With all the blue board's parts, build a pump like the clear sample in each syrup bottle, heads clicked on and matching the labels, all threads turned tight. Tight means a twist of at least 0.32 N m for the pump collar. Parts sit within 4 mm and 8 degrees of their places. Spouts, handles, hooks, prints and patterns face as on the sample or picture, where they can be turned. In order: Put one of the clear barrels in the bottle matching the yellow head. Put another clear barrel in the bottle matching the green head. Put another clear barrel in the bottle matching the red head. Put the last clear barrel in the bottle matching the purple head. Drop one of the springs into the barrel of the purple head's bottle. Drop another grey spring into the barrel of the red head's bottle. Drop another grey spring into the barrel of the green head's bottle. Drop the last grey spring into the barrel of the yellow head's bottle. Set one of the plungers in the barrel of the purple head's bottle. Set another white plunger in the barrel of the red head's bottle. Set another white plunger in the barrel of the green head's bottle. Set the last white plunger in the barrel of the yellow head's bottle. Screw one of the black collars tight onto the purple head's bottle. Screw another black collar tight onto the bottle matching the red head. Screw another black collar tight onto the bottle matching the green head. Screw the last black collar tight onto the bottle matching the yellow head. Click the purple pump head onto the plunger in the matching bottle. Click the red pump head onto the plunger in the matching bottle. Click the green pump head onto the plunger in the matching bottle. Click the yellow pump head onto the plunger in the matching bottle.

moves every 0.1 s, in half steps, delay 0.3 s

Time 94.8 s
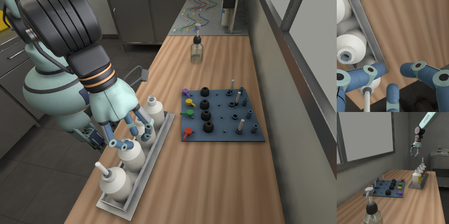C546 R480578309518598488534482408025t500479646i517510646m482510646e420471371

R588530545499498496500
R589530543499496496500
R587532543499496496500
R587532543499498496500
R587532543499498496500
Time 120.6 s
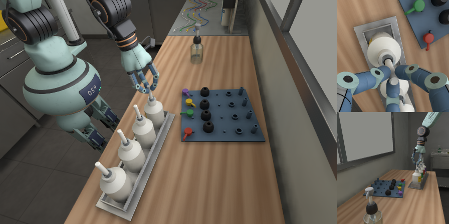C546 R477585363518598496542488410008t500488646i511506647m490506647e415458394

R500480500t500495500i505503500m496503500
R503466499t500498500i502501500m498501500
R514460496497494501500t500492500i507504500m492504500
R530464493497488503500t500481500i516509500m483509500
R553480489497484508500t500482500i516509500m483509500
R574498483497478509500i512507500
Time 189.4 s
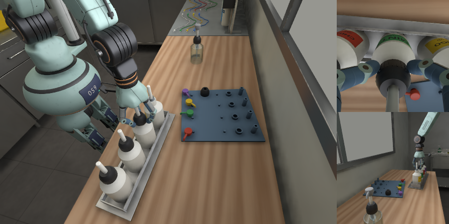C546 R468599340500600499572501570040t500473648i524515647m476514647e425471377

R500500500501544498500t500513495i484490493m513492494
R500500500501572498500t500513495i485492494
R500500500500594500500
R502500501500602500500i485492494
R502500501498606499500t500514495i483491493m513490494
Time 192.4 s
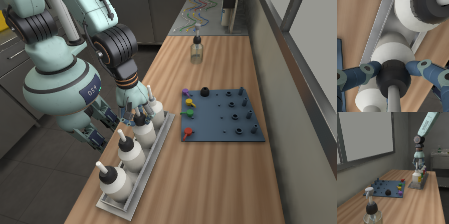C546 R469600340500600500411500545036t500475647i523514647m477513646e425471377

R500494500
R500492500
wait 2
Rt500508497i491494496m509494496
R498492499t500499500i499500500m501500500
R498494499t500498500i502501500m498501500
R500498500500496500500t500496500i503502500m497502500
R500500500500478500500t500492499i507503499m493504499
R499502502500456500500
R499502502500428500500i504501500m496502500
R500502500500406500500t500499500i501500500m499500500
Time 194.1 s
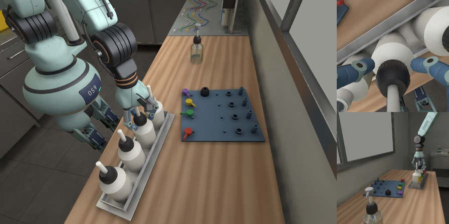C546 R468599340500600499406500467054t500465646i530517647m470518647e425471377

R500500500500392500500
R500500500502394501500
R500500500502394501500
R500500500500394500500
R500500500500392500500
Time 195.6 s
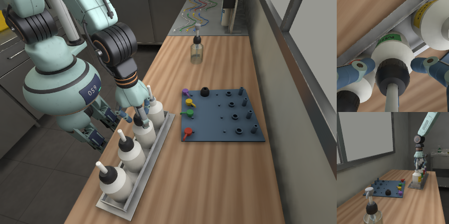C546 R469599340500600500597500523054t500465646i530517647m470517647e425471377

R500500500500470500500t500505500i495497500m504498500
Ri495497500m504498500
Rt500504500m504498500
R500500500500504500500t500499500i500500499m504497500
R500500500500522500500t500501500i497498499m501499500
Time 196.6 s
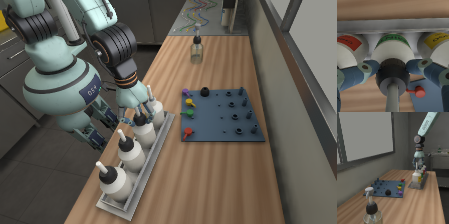C546 R469599340500600500582500557039t500472647i524513647m477514647e425471377

R500500500500606500500t500514494i482490491m516491492
R500500500500608500500t500515494i481489491m517490492
R500498500500608500500
R501498498498608499500
R501498498498608499500
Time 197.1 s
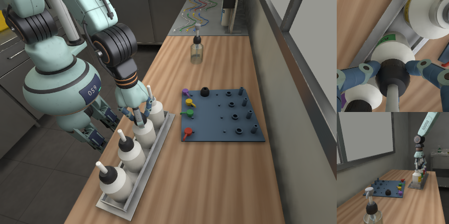C546 R468600340500600500594500467037t500474646i523513647m477513646e425471377

R500498500498610499500
R500498500500608500500
R500498500501608498500
R500498500498608499500
R500498500498606499500
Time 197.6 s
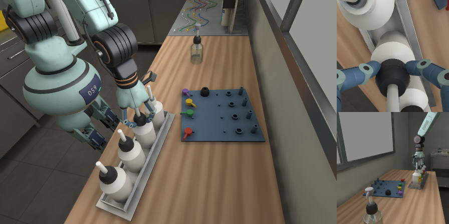C546 R468600340500600500512500401037t500474646i523513647m477513646e425471377

R500498500498606499500
R500498500500608500500
R500498500500608500500
R500496500498608499500
R500496500498604499500
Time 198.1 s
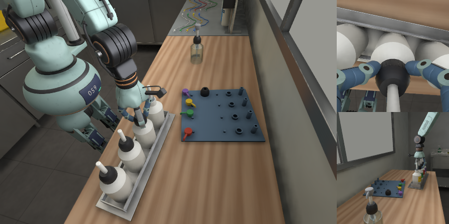C546 R468600340500600500422500437037t500474646i522513647m477513646e425471377

R500496500500600500500
R500496500500582500500
R500496500500556500500
R500496500500528500500t500510497i487491495m512493495
R500496500500510500500
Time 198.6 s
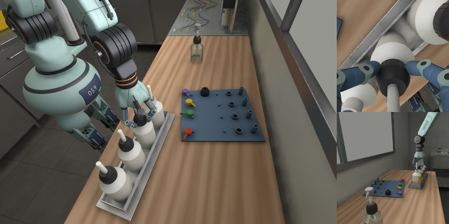C546 R468600340500600500402500520037t500474646i523513647m477513646e425471377

Rt500510496
Ri487491494
Rt500508497i490493496m509494496
Rt500503499i496498499m503498499
R500496500t500499500i501501500m499501500
R500498500t500497500i503502500m497502500
R500502500500496500500t500495500i504502500m496502500
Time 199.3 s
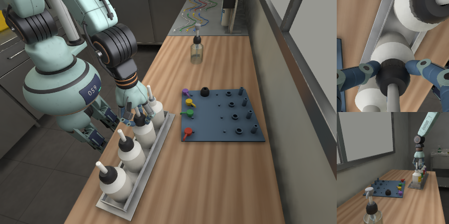C546 R468600340500600500411500545038t500473647i523513647m477514647e425471377

R500504500500478500500t500492500i507504499m493503500
R500502500500456500500t500495500i505502499m496502500
R500500500500428500500i503501499
R500500500500408500500
R500500500500396500500
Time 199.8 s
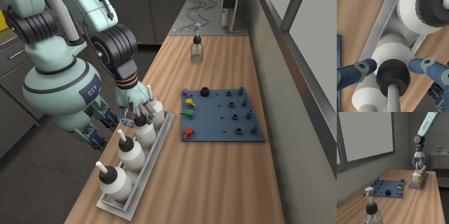C546 R469600340500600500406500535051t500466647i529517647m471517647e425471377

R500500500500394500500
R500500500502394501500
R500500500501392503500
R500500500500392500500
R500500500500392500500
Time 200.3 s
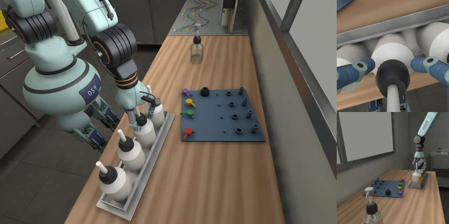C546 R469600340500600500420500440053t500465647i530517647m470517647e425471377

R498500499500394500500
R500500500502392501500
R500500500502392501500
R500500500500392500500
R500500500500392500500
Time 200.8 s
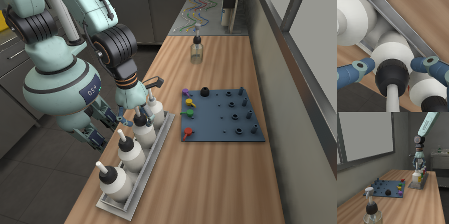C546 R468600340500600499498499400053t500465647i530517647m470517647e425471377

R500500500500392500500
R500500500500394500500
R500500500499392502500
R500500500501392503500
R500500500502394501500
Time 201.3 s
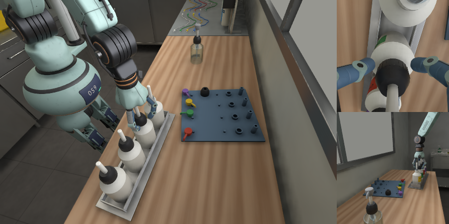C546 R468600340501600500584499445053t500465647i530517647m470517647e425471377

R500500500500396500500
R500500500500402500500t500506500i496498500m505497500
R500500500500420500500
R500500500500446500500i496498500
R500500500500470500500t500506500i496498500m505497500
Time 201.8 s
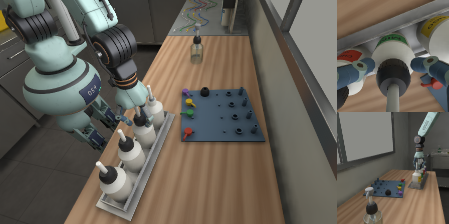C546 R468600340500600500591500541053t500465647i530517647m470517647e425471377

Rt500505500i496498500m505497500
Rt500506500i496498500m505497500
R500500500500504500500t500500499i499499500m500500499
R500500500500522500500t500511496i488493495m513492494
R500500500500546500500t500520490i477487487m524485486
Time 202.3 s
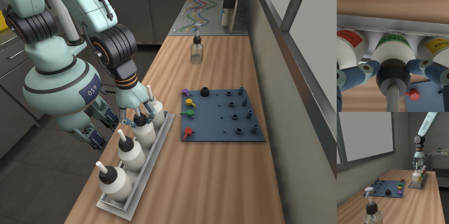C546 R468600340500600500572500570039t500474647i525514647m477514647e425471377

R500500500500574500500t500524489i472485484m528483483
R502498501500596500500t500519492i477488489m522486488
R502498501500606500500t500520491i476488488m523485487
R502498501500608500500t500522489i473486485m526483484
R502498501498608499500t500525488i471485483m529482482
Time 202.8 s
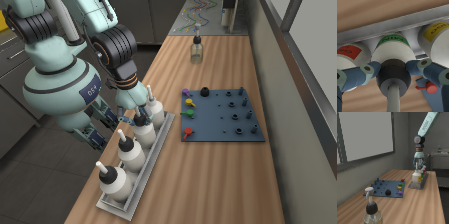C546 R468600340500600500594500534035t500475646i523513646m479513646e425471377

R502498501498610499500t500526487i470484482m530481480
R502496501501608498500
R502496501501608498500
R503496499498608499500
R503496499498608499500
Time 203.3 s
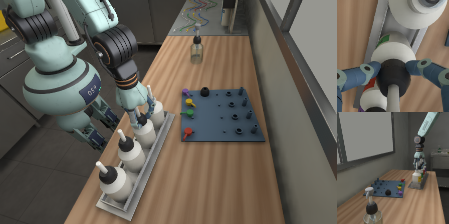C546 R468600340500600500572500430035t500475646i523513646m478513646e425471377

R503496499498610499500
R503496499498610499500
R503496499498610499500
R501496498499608497500
R501496498499610497500
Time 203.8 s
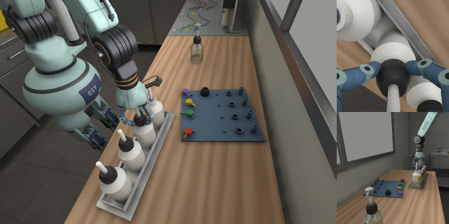C546 R468600341499600500488500401035t500475646i523513646m478513646e426471377

R501496498498608499500
R501496498498610499500
R501496496498604499500i466489481m526477481
R503496492498584499500i462493481m521474482
R503494491500560500500i459497480m516470483
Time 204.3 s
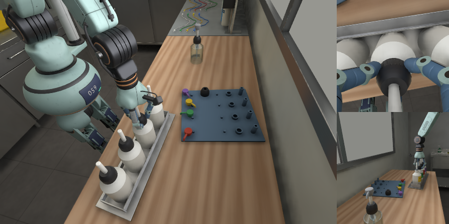C546 R468600341500600500410500457035t500475646i527509646m483516646e426471377

R501494492500536500500i457500480m514467483
Ri460503482m515463481
Rt501525487i460506482m514460480
Rt501525487i460507482m514459479
Rt501519491i467505487m517468482
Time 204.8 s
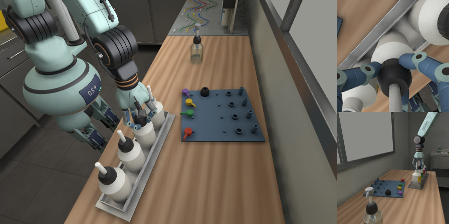C546 R469601340500600500400500510036t500476646i528501645m488522645e426471377

Rt500507497i488501497m507491496
R498492499t500499500i501500500m499501500
R498490499t500497500i502502500m497501500
R498488499t500495500i503503500m495501500
R497476501t500491500i506508500m487503500
R499462502500500500500t500493500i502512501m486496501
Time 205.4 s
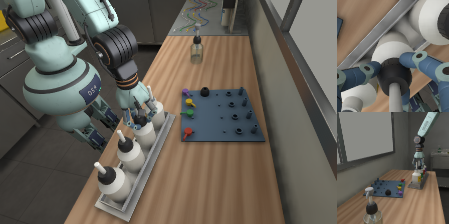C546 R469600340500600500401500510039t500474646i530501646m488524645e425471377

R501440503500492500500t500495500i500511501m488496501
R505422504500482500500i498508501m492494501
R511410510499474502500i499505500
R521408518497470501500i499503500m498497500
R535426533497472501500
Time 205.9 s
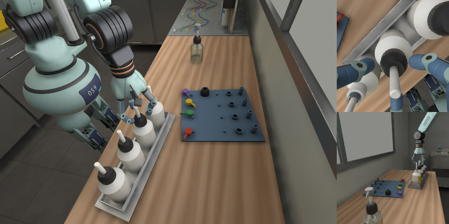C546 R469589341500600500400500507054t500465646i532514646m472521646e421467380

R548452546500472500500
R561486557500472500500
R569514564500470500500
R568538566499470502500
R565550563500470500500
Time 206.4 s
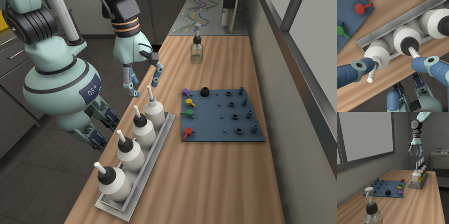C546 R478570349500600498402500481055t500465646i531518646m470518646e416460389

R564556560500468500500
R560558559500470500500
R560562559500470500500
R559562556498470499500
R557564556498470499500
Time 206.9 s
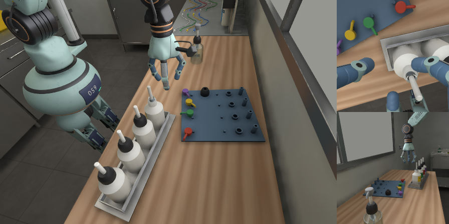C546 R496582366499600497412498453055t500465646i531518646m470518646e429467393

R557564556501470498500
R557562556501470498500
R559562556500470500500
R562560560498470499500
R562556560498470499500
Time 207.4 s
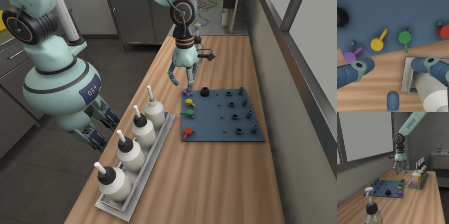C546 R512599382500600496428497430055t500465646i531518646m470518646e444480398

R562548560500470500500
R561542561500472500500
R551526549500478500500
R533512533500484500500
R516504516
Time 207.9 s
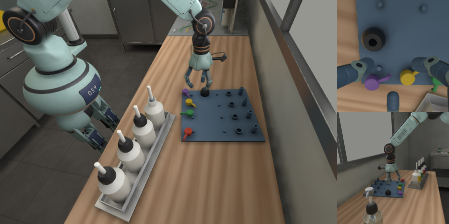C546 R528614398500600495451496413055t500465646i531518646m470518646e458498406

R505500504
hold
hold
hold
hold
R500502500
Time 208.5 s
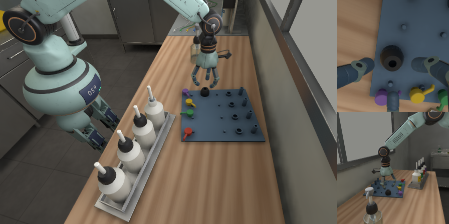C546 R535617404500600495460495409055t500465646i531518646m470518646e462507410

R500504500
hold
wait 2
R501518498
R499536497
R499544497499500497500
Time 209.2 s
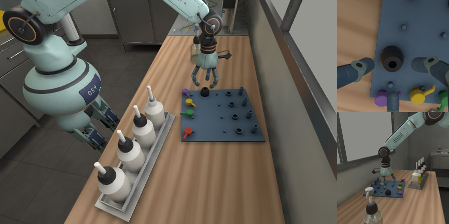C546 R535617404500600495460495409055t500465646i531518646m470518646e462507410

R501544498t500504500i496498500m504498500
R500540500
R500534500t500504500i496498500m504498500
R500518500t500504500i496498500m504498500
Rt500504500i496498500m504498500
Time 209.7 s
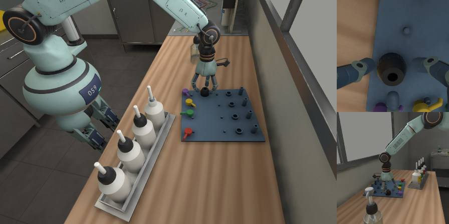C546 R535627404501600494459495409051t500466646i529517646m471517646e464512410

R500500500t500504500i496498500m504498500
Rt500504500i496498500m503498500
Rt500500501i499499500m500499500
Rt500505498i493495497m507496497
Rt500510496i486492494m514492494
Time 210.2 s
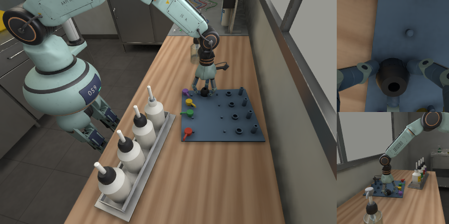C546 R535631404501600494460495409041t500472646i525515647m476514646e465515410

Rt500514494i482489492m518490492
R500496500i484491493m516491493
R500482500500498500500t500511496i487492494m514492494
R495464496500494500500t500510497i488492495m513493495
R479446482501482503500t500509497i489493495m512494495
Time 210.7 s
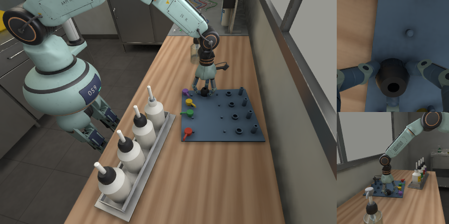C546 R535631404501600494460495409037t500473646i523513646m477513646e465515410

R462436468501472503500
R451434458502468501500t500509497i490494496m511495496
R446436454502464501500
R443440451501464503500t500508497m510495496
R442442448501464503500
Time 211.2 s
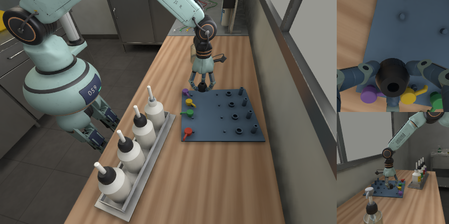C546 R528616398502600495477496403037t500473646i523513646m477513646e459499406

R440444447499464502500i491494496
R440444447499464502500
R439446449501464503500
R440446447502464501500
R440446447500464500500
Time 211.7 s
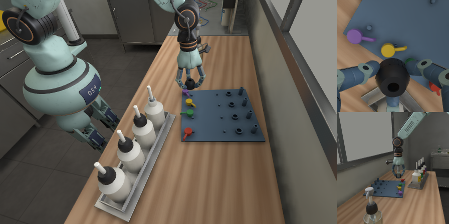C546 R513602385503600496508496400037t500473646i523513646m477513646e448484401

R439448449499466502500
R438448447499464502500
R440450447500464500500
R442450448500466500500
R443452451499468502500
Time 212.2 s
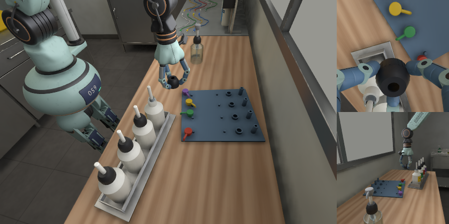C546 R497587371505600498541496409037t500473646i523513646m477513646e433469395

R454462461499472502500
R469476472500480500500
R484488486
R495496496499498502500
hold
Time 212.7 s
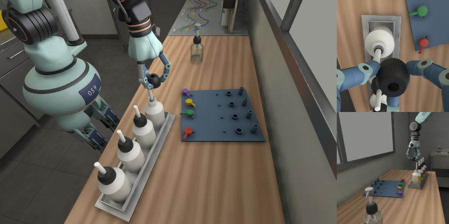C546 R482575359506600499566496425037t500473646i523513646m477513646e419460393

hold
R491510514t500510496i489493495m511494495
R481520525t500513495i485490493m515491493
R483530524501500498500i484490493m516491493
R491536514
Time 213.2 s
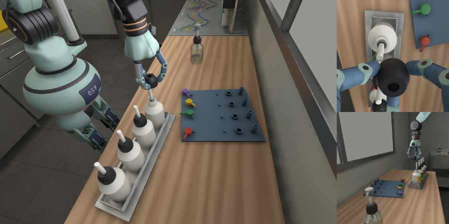C546 R481575358505600499567496426037t500473646i523513646m477513646e417460393

R495542507
R497544501t500513495
R500534500
R500522500
R500522500
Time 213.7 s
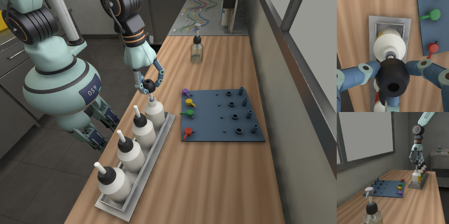C546 R477584362506600500567496426037t500473646i523513646m478513646e418460393

R500526500
R500532500
R500534500
R500528500
R500518500
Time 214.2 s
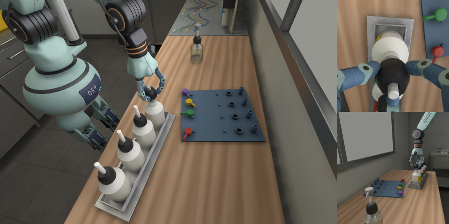C546 R478593362506600500567496426037t500473646i523513646m478513646e424464390

R499514502
R499514502
R500510500
hold
hold
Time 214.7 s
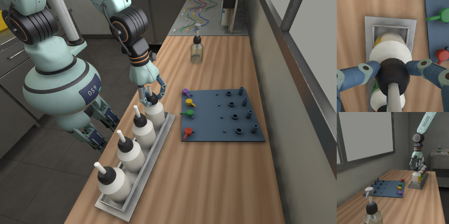C546 R477598362506600500567496426037t500473646i523513646m478513646e426467389

R503502499500520500500
R503502499503542499500
R502502501504568499500
R502502501504590499500
R502502501504598499500
R502502501507604498500
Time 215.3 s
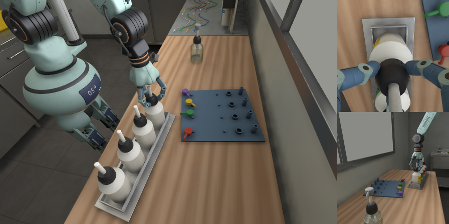C546 R477598362506600500550497413037t500473646i523513646m478513646e427467388

R503502499507604498500
R503500499506604500500
R502500501504604499500
R502500501505604498500
R503500499507604498500
